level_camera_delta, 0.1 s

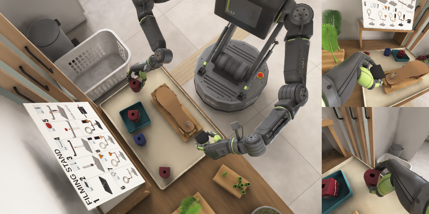R -253 1205 529, -27 81 -51, -87 2 49, 42, tips 15 17 124, 23 74 125, 6 74 125, -10 40 63, -21 39 57. L 53 1113 229, -43 71 56, 79 0 61, 29, tips 16 -17 125, 15 -76 125, 6 -45 63, -10 -43 56, -22 -42 51. Camera 1267, -10 94 32, 99 11 0

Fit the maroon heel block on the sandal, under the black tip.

R505460495500496500485t502528492i498485497m500484496r500500498l500500498 L500500500500500500485t500484497i502516497m500501500r500500500l500500500
